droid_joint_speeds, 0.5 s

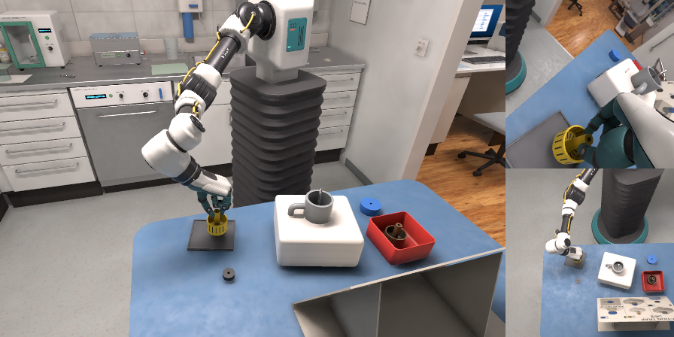R joints 32 51 58 80 -100 -97, 423 -534 93, 9 -2 -100, 22 98 0, 1, tips 15 36 124, 16 61 125, 7 44 68, -10 40 61, -21 40 54. Torso joints 452. Base. Camera 969 -798 623, -69 47 -55, 55 83 2

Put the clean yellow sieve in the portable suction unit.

[0.28, -0.23, 0.36, -0.29, 0.02, 0.86, 1.00, 0.000, 0.000, 0.000, 0.000, 0.000, 0.000, 0.000, 0.000, -0.006, 0.000, 0.002, -0.003, -0.001, 0.003, -0.006, 0.000, 0.000, 0.000, 0.000]
